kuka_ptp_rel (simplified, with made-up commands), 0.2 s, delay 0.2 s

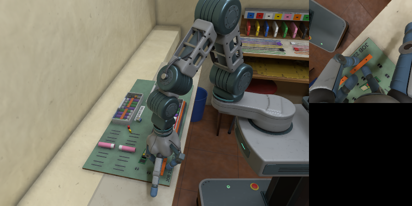R joints 20 -60 19 125 0 36 54, 460 148 27, 0 0 -100, 97 -25 0, 16, tips 0 -17 158, 126 0 136, 0 17 158, -20 0 125. Torso joints 562. Base. Camera 458 687 686, 4 -81 -59, -100 -2 -3

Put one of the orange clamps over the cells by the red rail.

GRIP(0.0)
SET_thumb({thumb_x 0.0, thumb_y 2.0, thumb_z -0.8})
SET_middle({middle_x 0.0, middle_y -2.7, middle_z -0.7})
